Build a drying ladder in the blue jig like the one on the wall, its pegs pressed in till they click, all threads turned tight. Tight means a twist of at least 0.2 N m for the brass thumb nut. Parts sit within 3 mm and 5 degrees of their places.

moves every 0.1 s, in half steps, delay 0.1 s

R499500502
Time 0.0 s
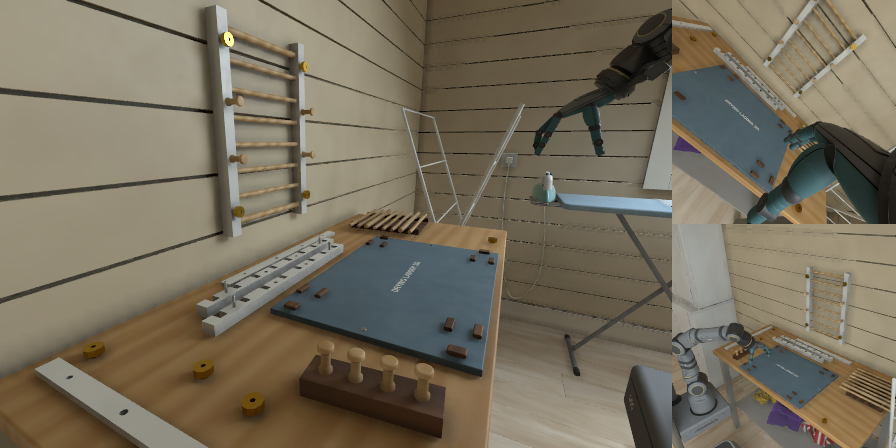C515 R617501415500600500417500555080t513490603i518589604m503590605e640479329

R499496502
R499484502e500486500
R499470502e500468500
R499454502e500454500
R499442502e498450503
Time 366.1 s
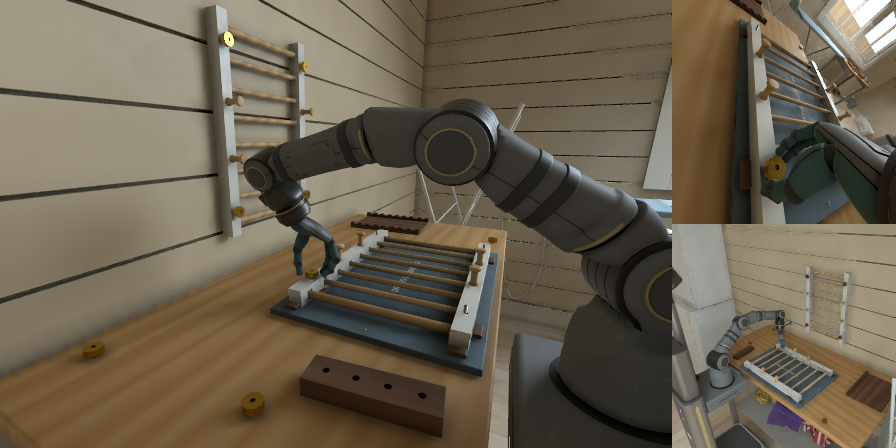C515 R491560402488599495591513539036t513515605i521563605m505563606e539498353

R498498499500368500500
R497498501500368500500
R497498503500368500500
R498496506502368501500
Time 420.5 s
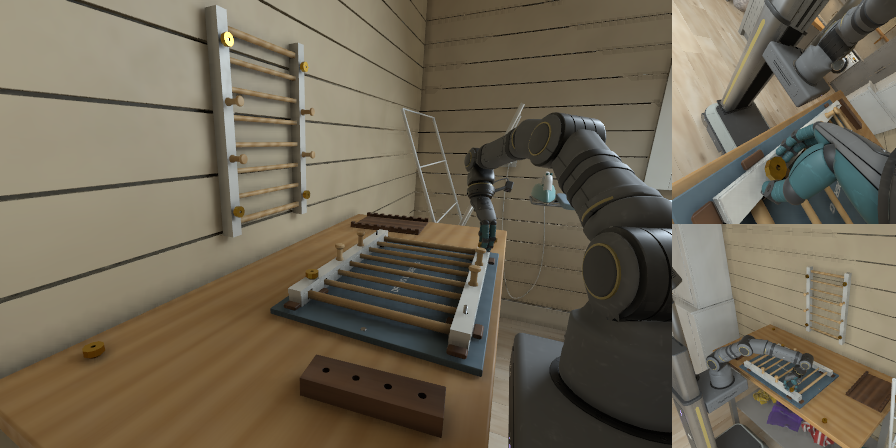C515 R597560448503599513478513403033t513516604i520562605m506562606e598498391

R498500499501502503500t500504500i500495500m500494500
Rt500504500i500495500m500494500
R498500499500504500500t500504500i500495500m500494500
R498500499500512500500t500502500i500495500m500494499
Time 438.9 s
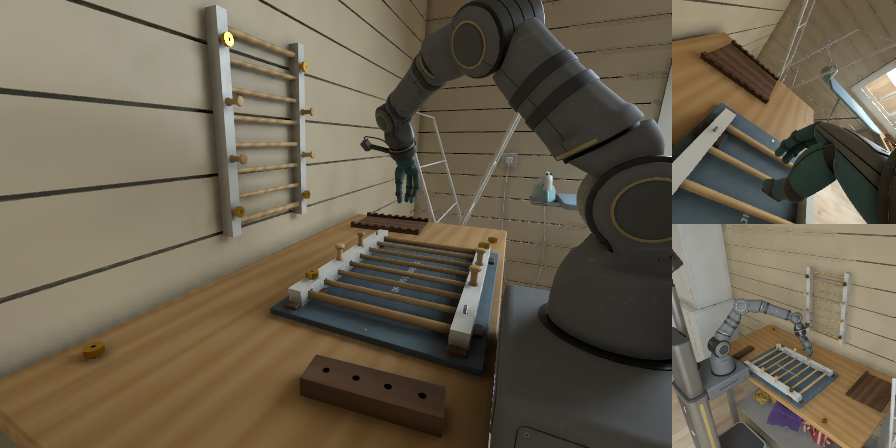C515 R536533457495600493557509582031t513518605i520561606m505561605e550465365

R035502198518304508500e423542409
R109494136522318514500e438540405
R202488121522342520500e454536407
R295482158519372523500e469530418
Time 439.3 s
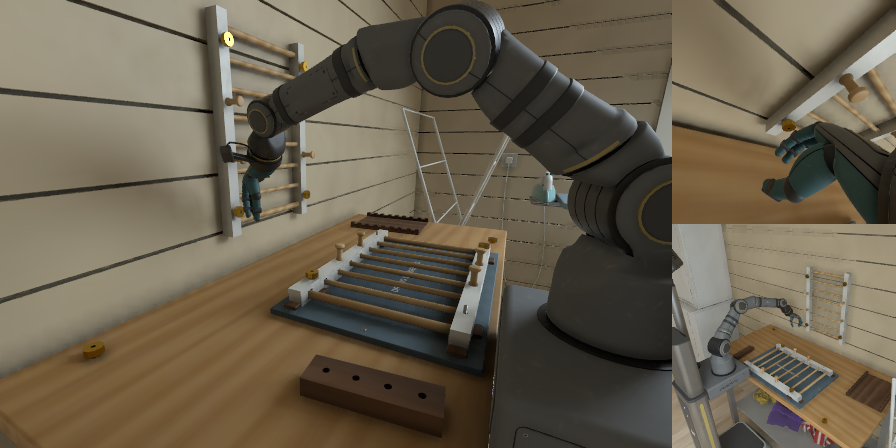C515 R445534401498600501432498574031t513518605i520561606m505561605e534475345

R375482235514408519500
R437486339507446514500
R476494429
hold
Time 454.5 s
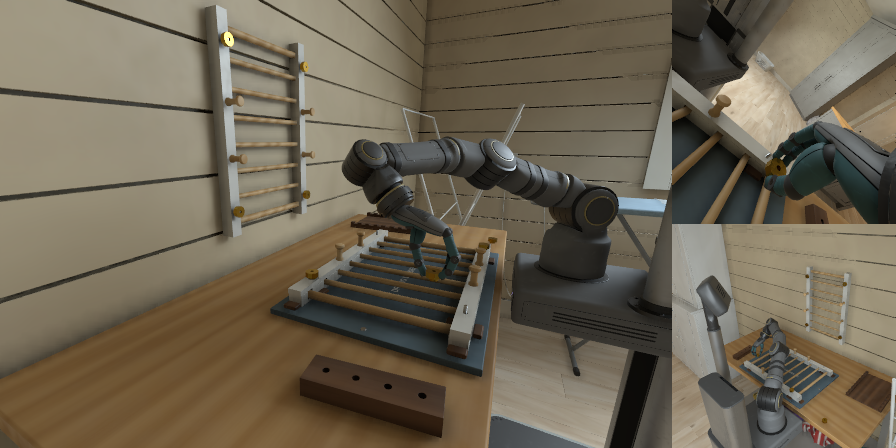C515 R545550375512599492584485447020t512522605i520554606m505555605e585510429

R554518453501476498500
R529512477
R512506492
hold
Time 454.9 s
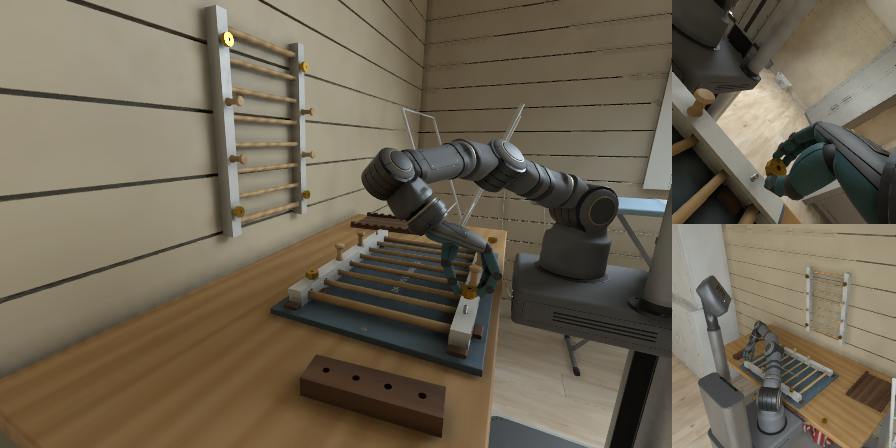C515 R554553367514599494591485462020t512522605i520554606m505555605e586510423

hold
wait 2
Rt503510498
hold
hold
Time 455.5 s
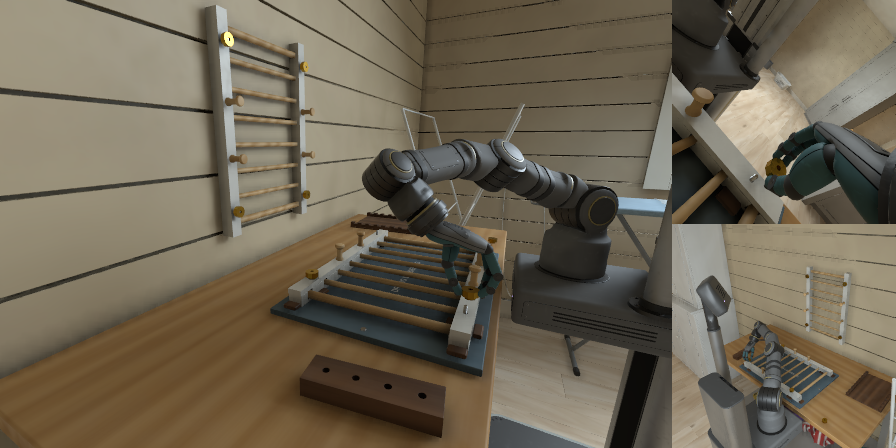C515 R554553366514599494591485461020t513522605i520554606m505555605e586510423

R500498504
R499500508501500503500
R500502511
R499502513503502503500
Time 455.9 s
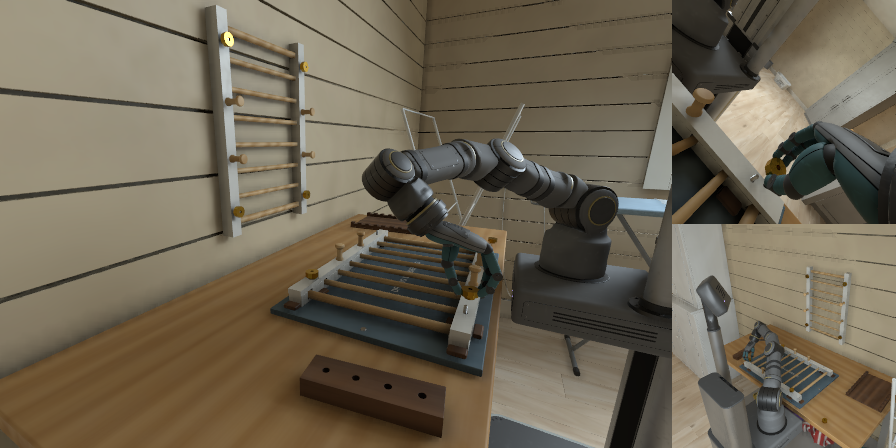C515 R554553367514599494591485461020t514522605i521554606m505555605e586510423

R500502511
R500502506
R500504504t501509498
R499508502
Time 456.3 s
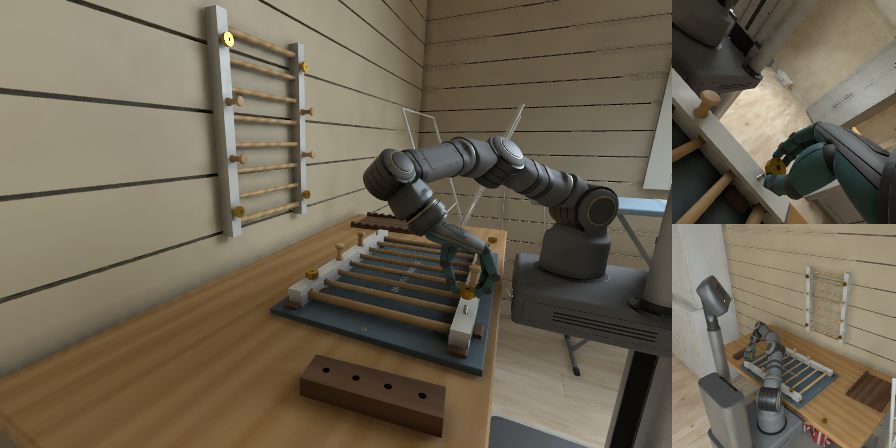C515 R554554368512599496591487460020t514522605i521554606m505555605e586508425

R501510503
R501510503
R501510503
R499508502
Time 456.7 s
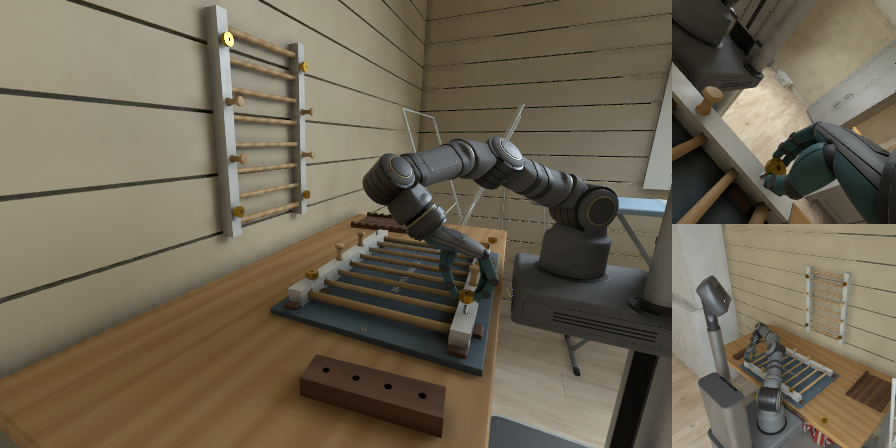C515 R554556369513599496591487460020t513522605i521554606m505555605e586509425

R500508500
R500508500
R501510503
R501510503
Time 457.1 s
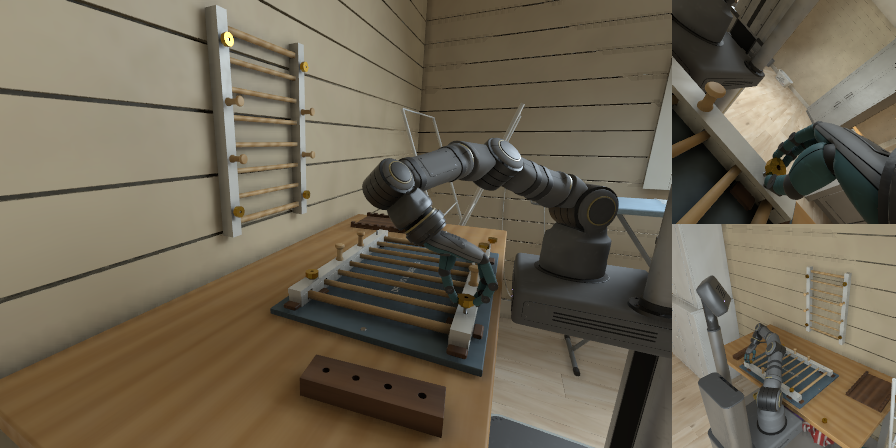C515 R554557368513599496591487460020t513522605i521554606m505555605e585509425

R501508503t500509498m500498500
R499508502
hold
hold
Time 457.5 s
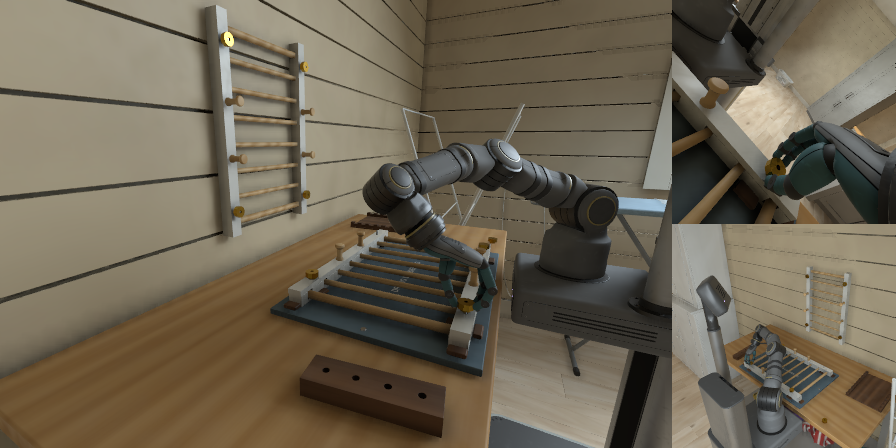C515 R554559369513599496591487460020t513522605i521555606m505555605e585510425

R499498502
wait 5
Rt501512497i498491498m500496499
R502500501t501518494i498488496m500493497e494510508
Rt502519493i498487496m500492497e489520515
Rt502520493i498486496e484530517
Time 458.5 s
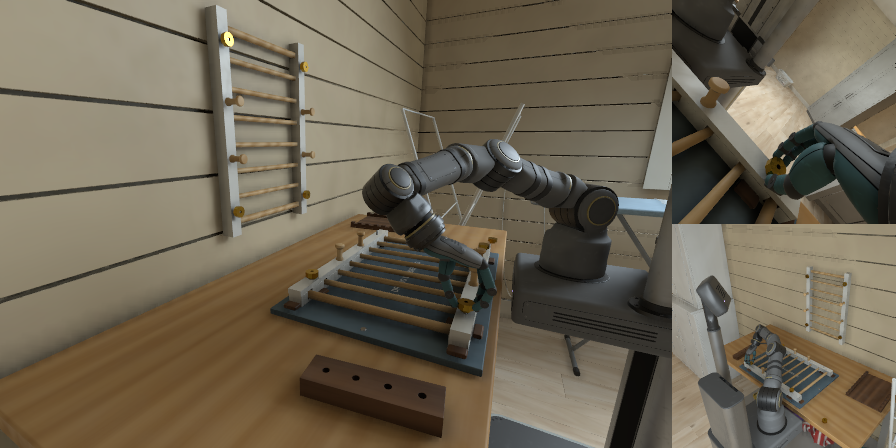C515 R554559369512599496591487460019t513523604i521555606m505555605e585510425

Rt502519494e486534518
Rt502517495i498488497m500494498e487536516
R501498503500502500500e489534517
R500500504500530500500t502516495m499495498e492516555
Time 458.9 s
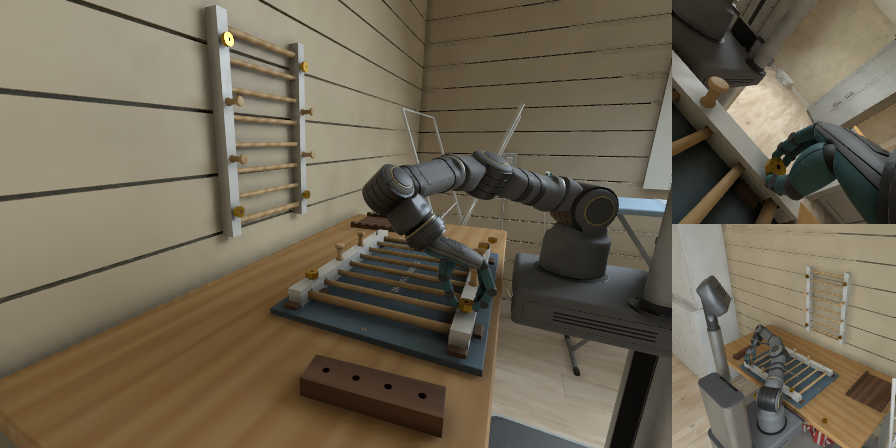C515 R554559368512599496591487460018t513523604i521554606m505554605e583516429

R503502508499562502500t502515496i497489497
R503502510499588502500
R503504510500596500500t503516495m500494498
R501504509500598500500t505518494i497488496m500493497
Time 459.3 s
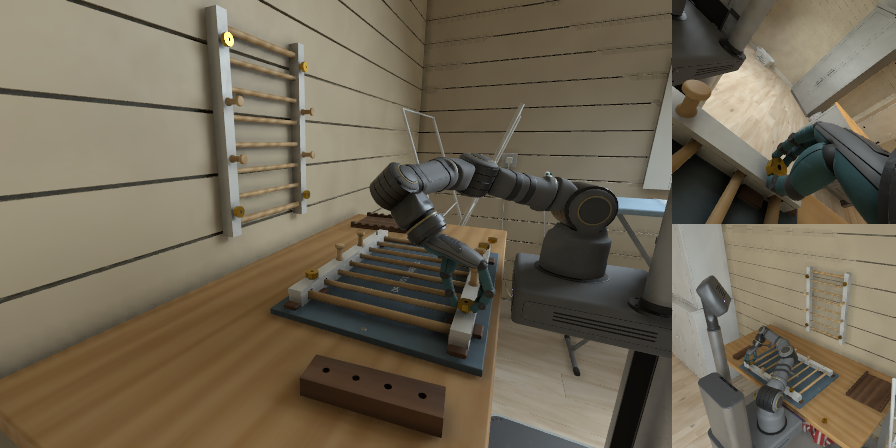C515 R554559369509599492574488434018t511523604i521554606m505554605e583515444

R501504507498594499500t505520493i497487495m500492497
R501504507498590499500i497486495
R501504507498586499500t505519494
R501504507500586500500
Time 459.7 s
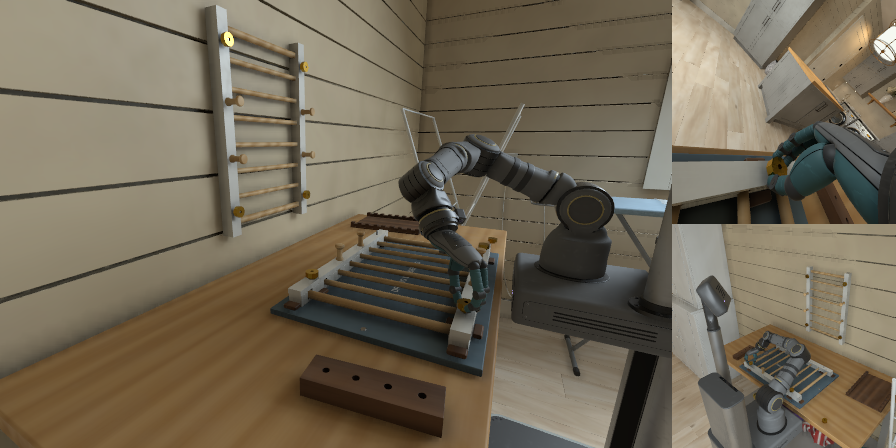C515 R554559369503599488524487404018t511524604i520554606m505555605e591505460

R501504507500586500500
R501502507501586498500
R500500504501584498500
R499498502500574500500
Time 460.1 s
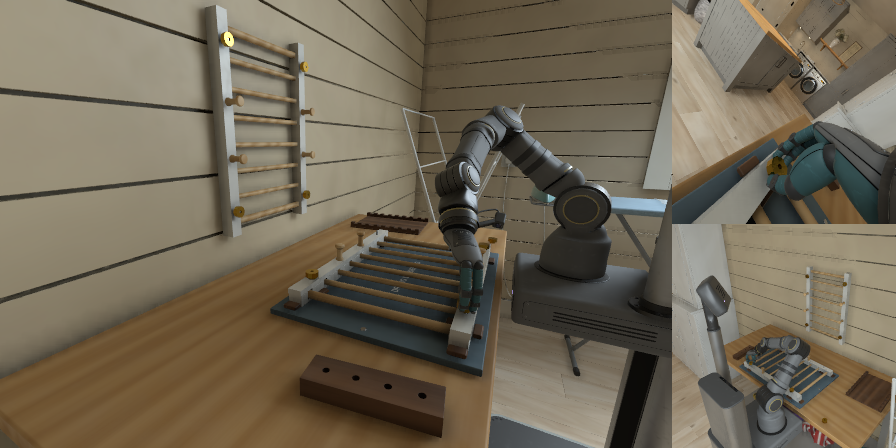C515 R554559369497599487471487405018t511524604i520555606m505555605e604488459

R500498500500560500500
R499498502499546502500
R499496502502536501500
R499496502502530501500t506519493
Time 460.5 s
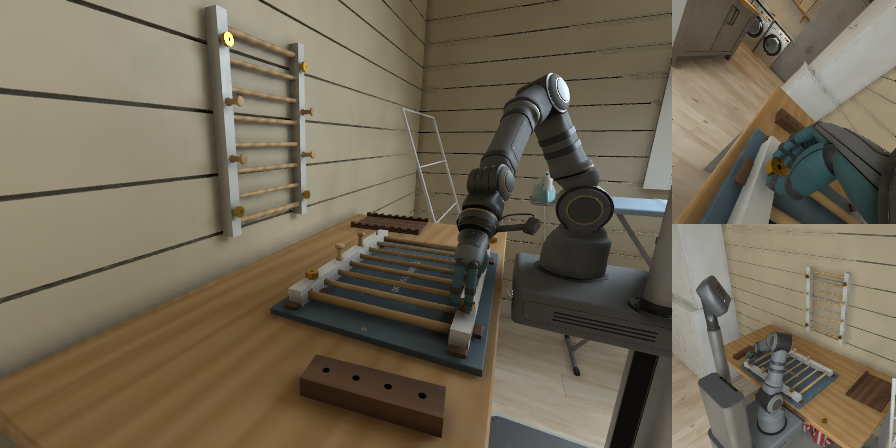C515 R554559369493599489436487424018t511524604i520554606m505554605e619474443

R499496502500526500500t505514496i498488496m500495498
R499496502499524502500
R499496502499524502500t504516495i498487496m500495498
R499494502499524502500t503515496i498488497
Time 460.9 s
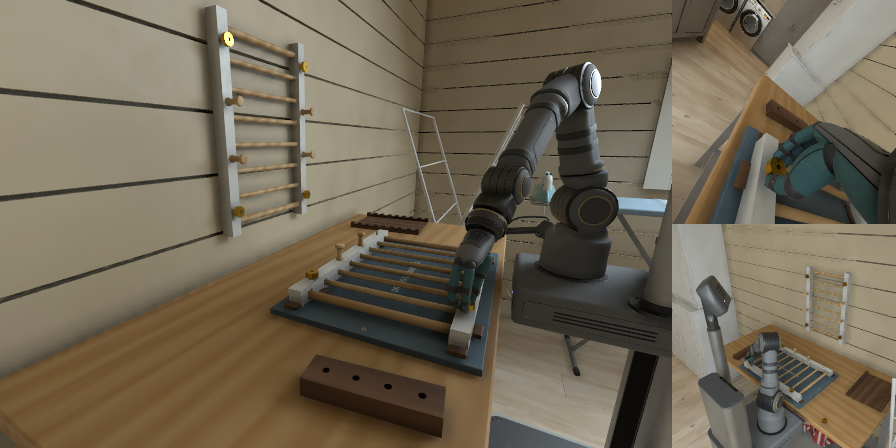C515 R554559369491599491424487437018t513523604i520554606m504554605e626471433

R499494502500524500500t503517495i498488496
R499494502500524500500t504519494i498487496m500494498
R499494502502524501500t504521493i498486495m500493497e520500478
R499496502501524503500
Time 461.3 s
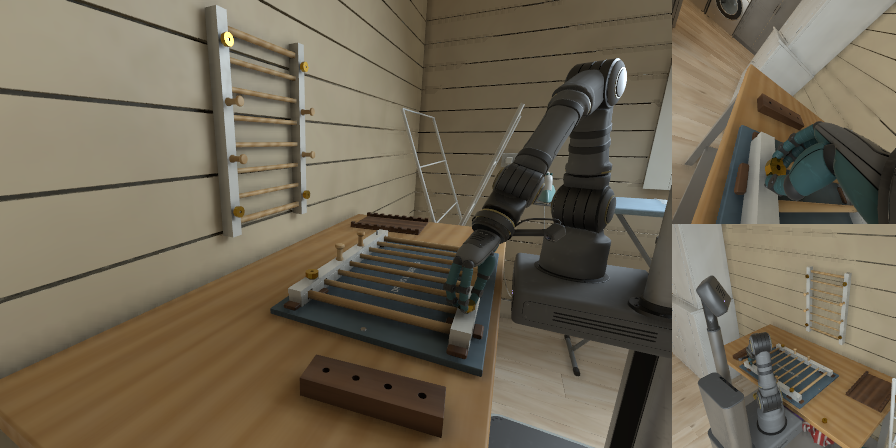C515 R554559369489599492415487449018t513523604i520554606m504554605e632470426

R498496504499524502500
R499496502499524502500
R499496502500524500500
R500496500500528500500
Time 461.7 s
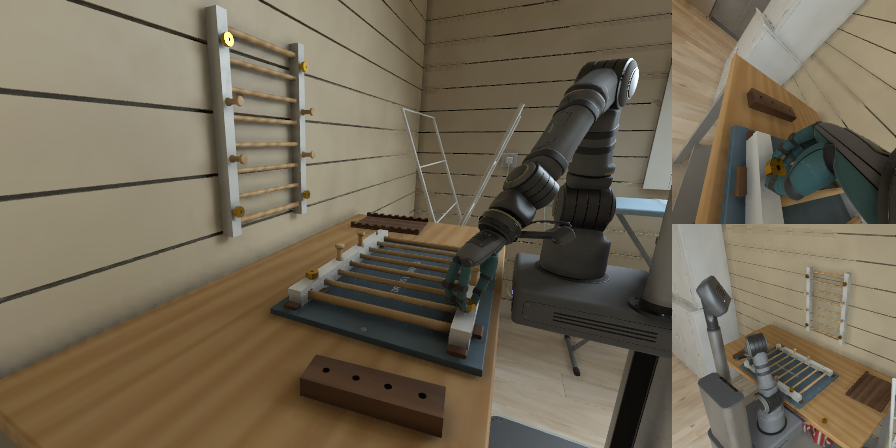C515 R554559369488599494409486462018t512523604i521554606m504553605e634471423

R502496501500534500500
R503496499500542500500
R503498497500548500500
R505502498500564500500
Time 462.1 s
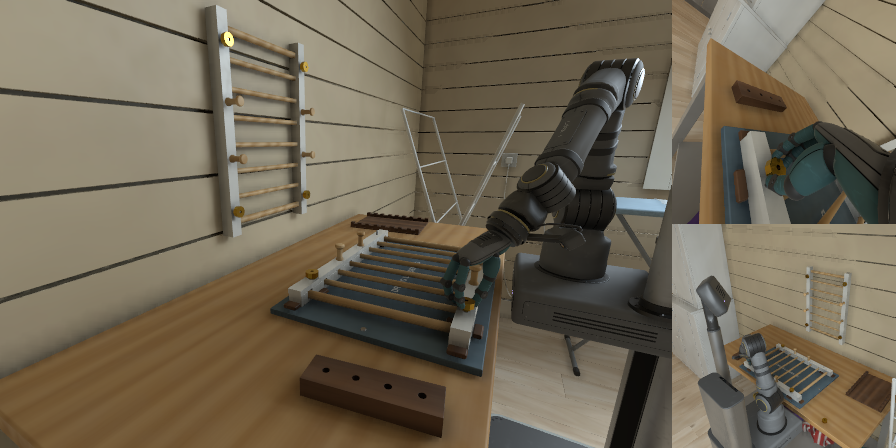C515 R555559368487599497403487482018t512523604i521554606m504553605e635471420

R505508498499580502500e499524433
R504508502499594502500e498536415
R505506504499604502500
R505506504500610500500
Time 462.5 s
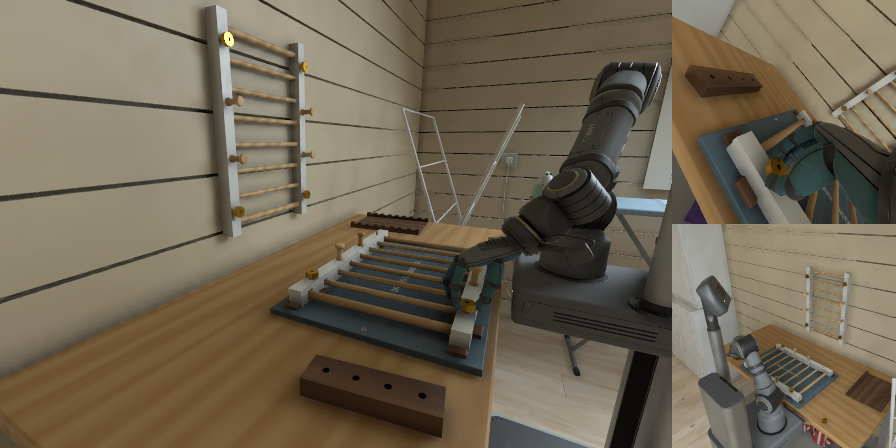C515 R555559368486599503405486528018t512523604i521554606m504554605e635475409

R503504503500614500500
R500502504501618498500t504519494i496484495
R498500504499620497500
R496500500499612497500
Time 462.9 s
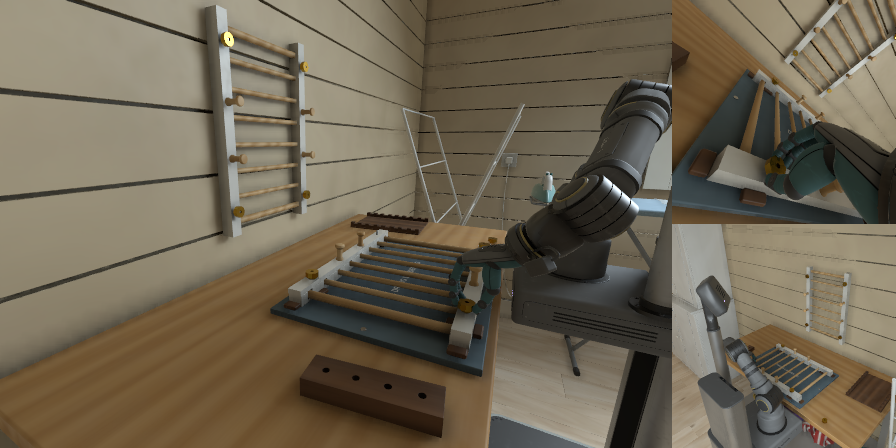C515 R555559369491599511447486584018t514524604i521555606m504553605e628487393

R494500500500598500500
R496500500500564500500t501520493m501495498
hold
R499500502
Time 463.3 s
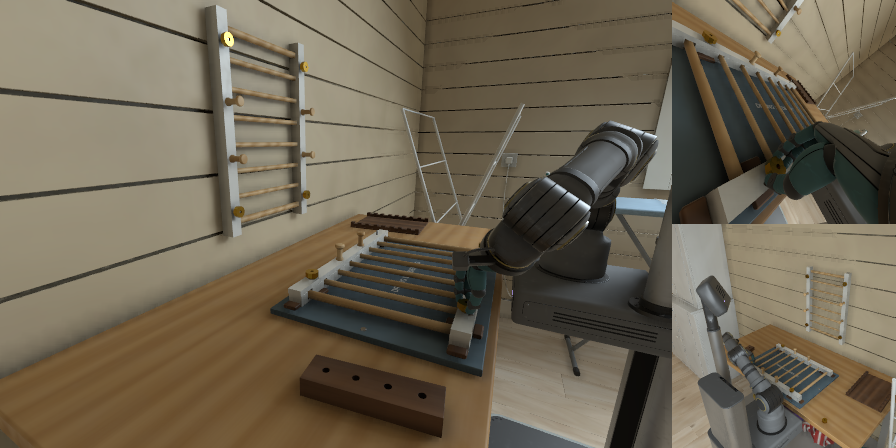C515 R555560368499599514506486599018t514523604i520555606m504553605e615504387

Rt503517495i498486495m500495498
Rt502514496i499487496m500496499
Rt502511497i499490497m500497499
Rt501504499i499496499m500499500
R497500501t499500500i499501500m500500499
R497500501500498500500t500499500i499501500m500501500
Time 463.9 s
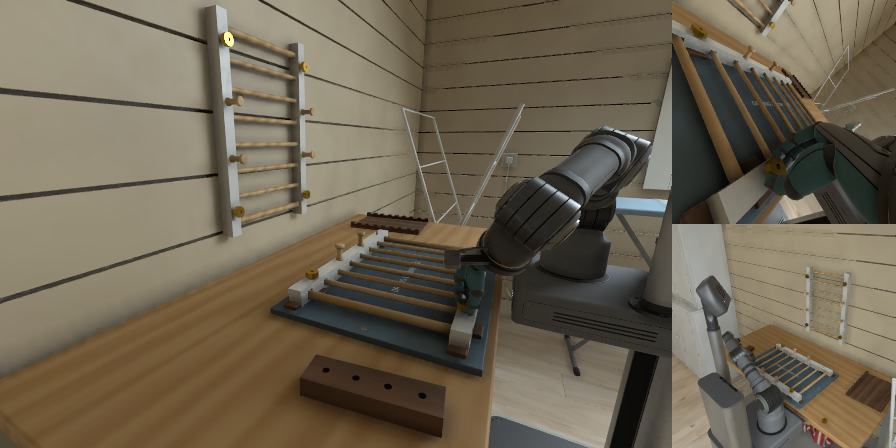C515 R555560368500599514509486599019t513523604i521555606m505554605e614505387

R499500502500494500500t500498500i499502500m500502500
R503500503498466499500t500498500i499502500m500502500
R507500503496434498500t500495500i499505499m500505500
R509500504496408498500t500493500i500508499m500509500
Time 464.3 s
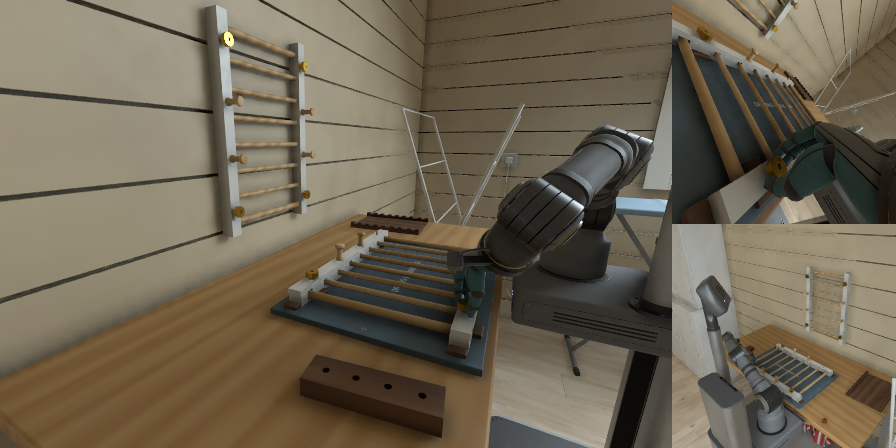C515 R555560368499599514503487599024t513521604i520558607m505557605e615503387

R507500503494396498500t500495500i500506499m500507500
R504500502495394496500m500503500
R501498503495394496500i500500499
R500498504497394497500i500499500
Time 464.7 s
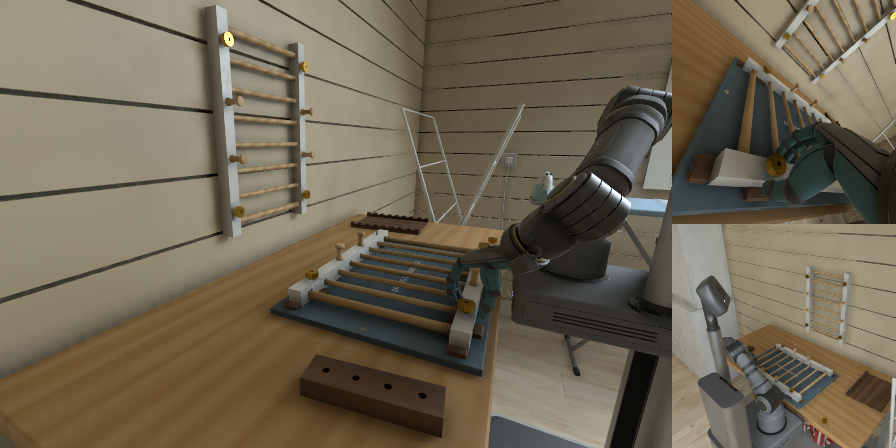C515 R556560368494599508444490582036t513515604i520564606m505564605e628486395

R500498506497394497500
R498496506498390495500
R491494505499388493500
R490494504499398493500
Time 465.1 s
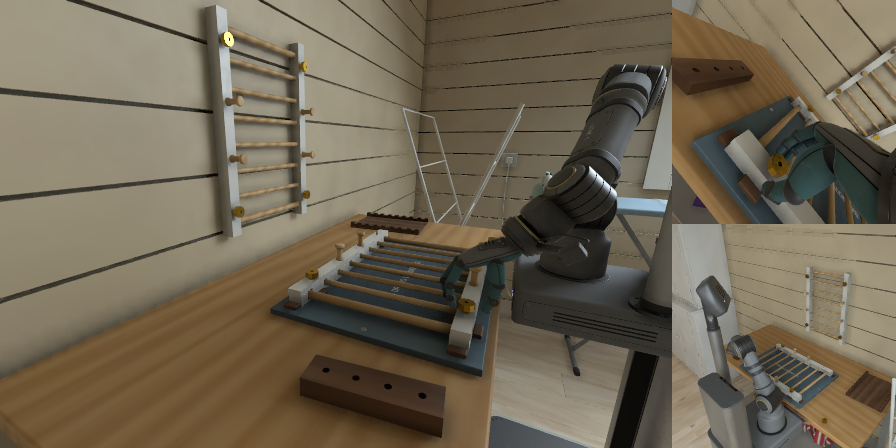C515 R556560368493600502404493528036t513515604i520564605m505564605e634475410

R490496504498414495500
R492496503500430496500
R495496502499438497500
R496496500501444498500
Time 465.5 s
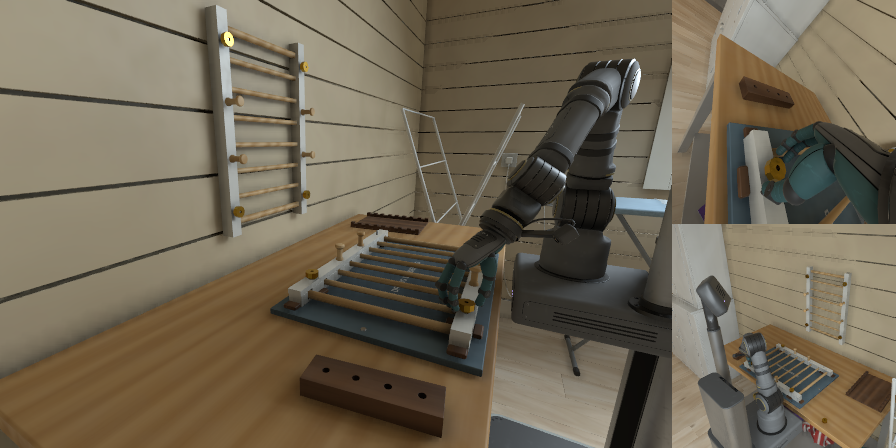C515 R554559368497600499405497470036t513515604i520563605m505564605e632471421

R497496501501446498500
R500498500503446499500
R500496500501444498500
R501496498502438496500
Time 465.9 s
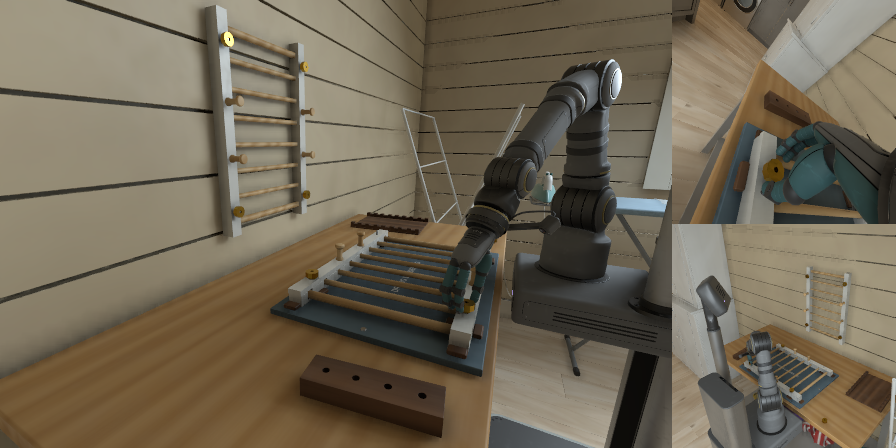C515 R554559368498600499421498439036t513515604i520563605m505564605e628471426

R500494500502432496500
R498500504503416497500
R498504510503400499500
R497508512503386499500
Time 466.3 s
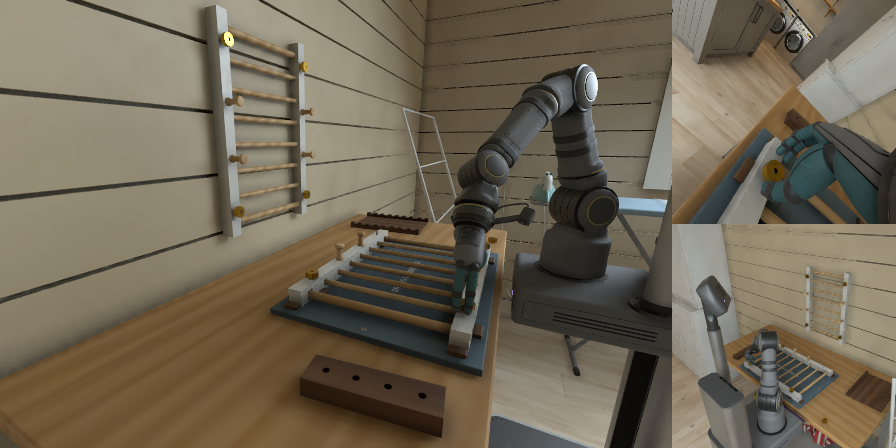C515 R554558368500600501453501412036t513515604i520563605m505564605e620473431

R500508511504378500500e411554507
R500506504506374500500e412564488
R504504502506372500500
R504502500506372502500
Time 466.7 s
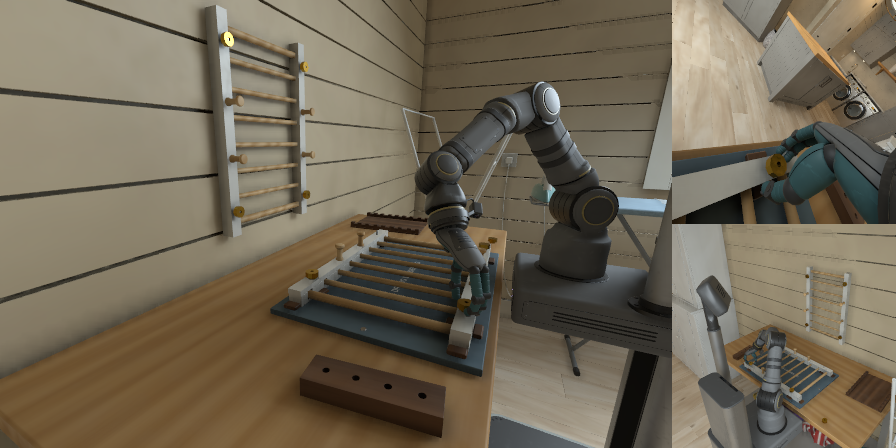C515 R554559369499600504527504404036t513515604i520563605m505564605e604482434

R504498500505372504500
R504496500504372506500
R505496498504372506500
R504496500502372505500
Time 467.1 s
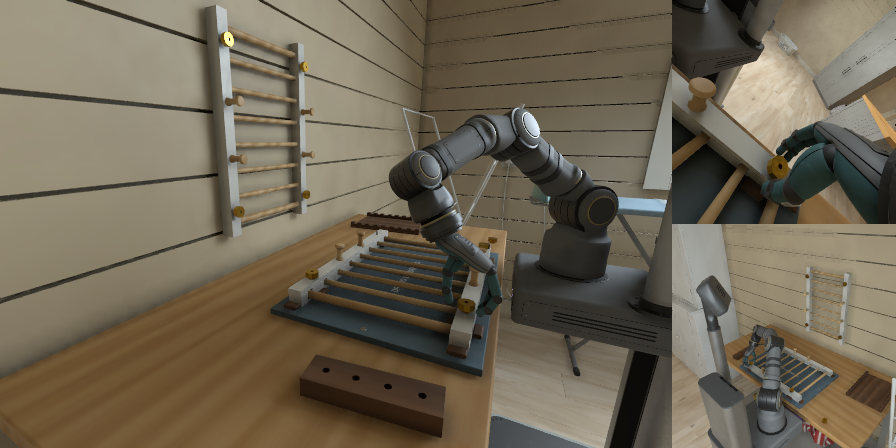C515 R554560369493600503589508454036t513515604i520563605m505564605e593496425

R504496502502374505500
R501498503500382506500
R501500503500394506500
R501500503498430504500
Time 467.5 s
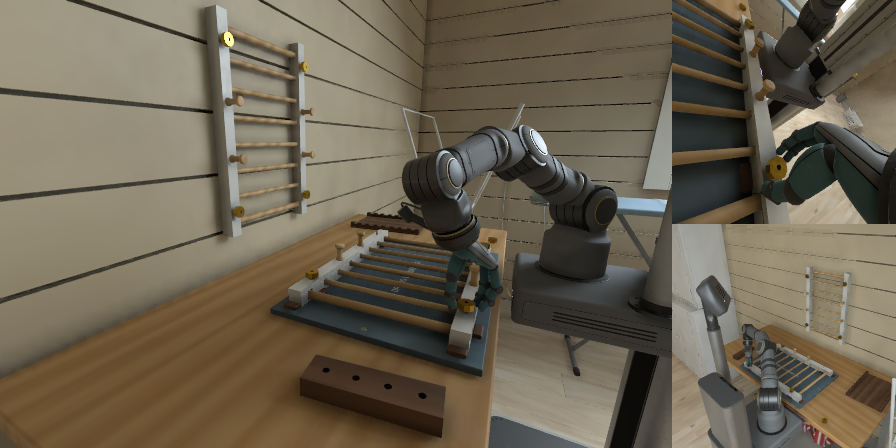C515 R554560368489599496594512532036t513515604i520563605m505564605e591504414

R501498503500466500500
R501498503500492500500
hold
hold
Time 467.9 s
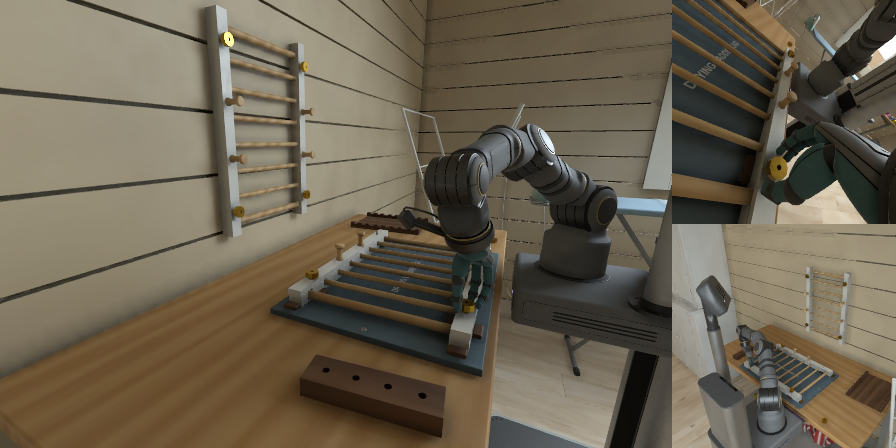C515 R554560369490599493580513559036t513515604i520563605m505564605e593503412

R499498502t500502500i500497500m500498500
Rt500505500i500495500m500495500
R499500502497502501500i500495500
Rt500504500i500494500m500495500
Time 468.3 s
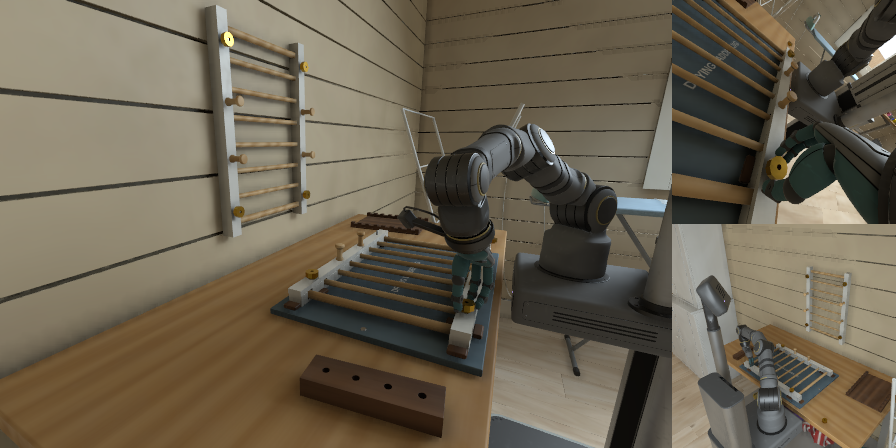C515 R554560368489599493580513559030t513517604i520560606m505561605e593503412

R499498502500504500500t500504500i500494500m500495500
R499498502500512500500t500504500i500494500m500495500
R501498503500542500500t500504500i500500499m500495500
R502498501500578500500t500501500i500497499m500499500
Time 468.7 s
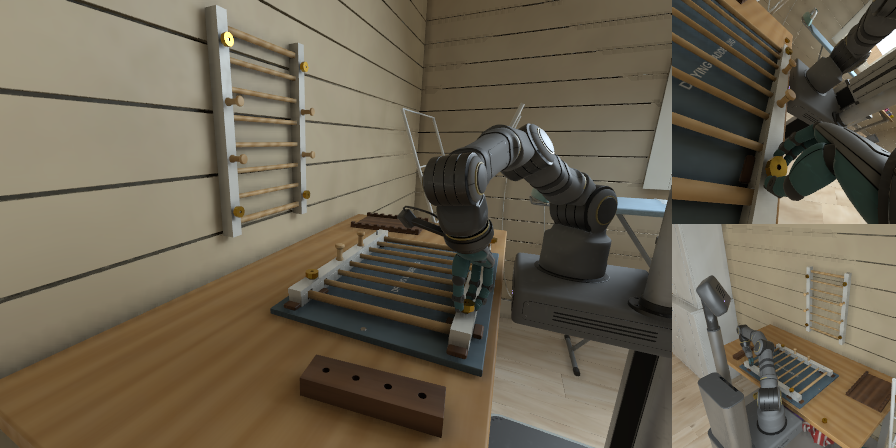C515 R554560368489599493583514554022t513521605i520556606m505556606e593503412

R502498501500610500500t501507498i499494498m500497498
R500498500500626500500t502514496i499491498m500494497
R499498502498634499500t503520494i498489497m500492496
R498498504498636499500
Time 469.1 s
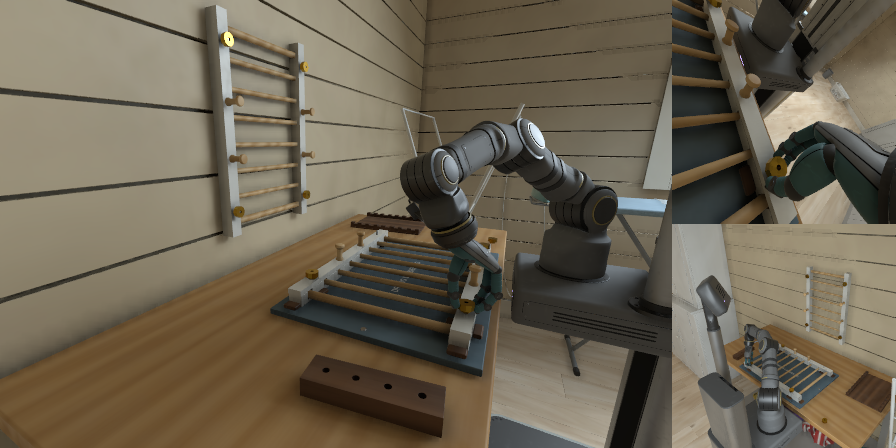C515 R554560368486599502598514490020t511522604i520555605m505555605e592500418

R498500506498636499500t504519494m500492497e543432554
R496500505498630499500t505519494i499489497
R496500505500604500500
R498498506500574500500
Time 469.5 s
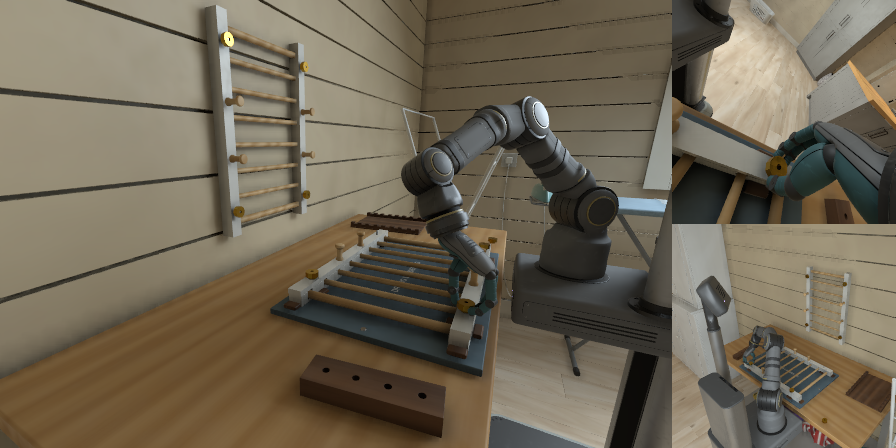C515 R554560369492599510558513419019t511523604i520555605m505554605e598489428

R498500506500552500500
R498498504499546502500
R498498504499544502500
R498498504499550502500
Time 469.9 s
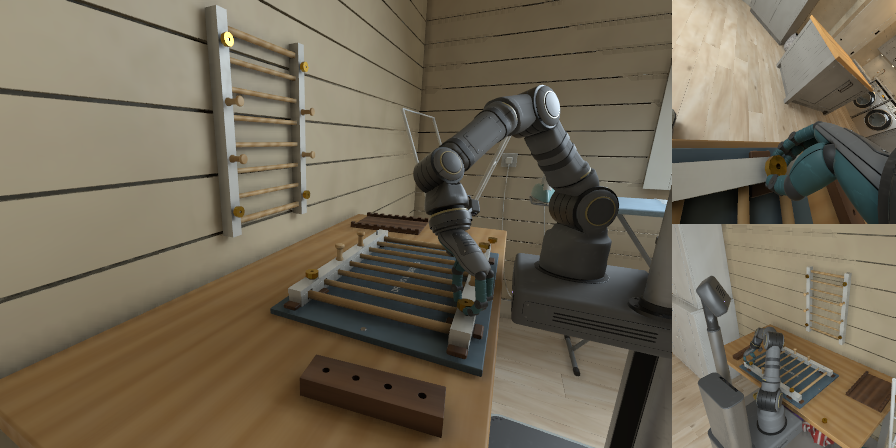C515 R554560369497599512526513404019t512523604i521555606m506554605e604483431

R499498502500576500500t504515496i497489497m499493498
R500496500502606501500t504517495
R499494497500618500500t504515496
R499494497500614500500t503514496i499490497m500495498
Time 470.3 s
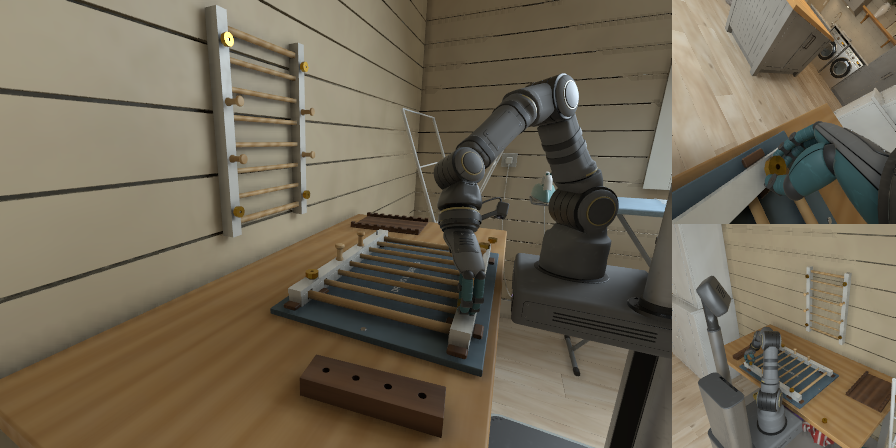C515 R554560369505599513465513407019t513522604i520555606m505553605e616476429

R496494498500606500500t503516495i499490497
R496494500499600502500t502519494i499489497m500495498
R495494502499598502500t503520494
R495494502499598502500i498490497m500495498
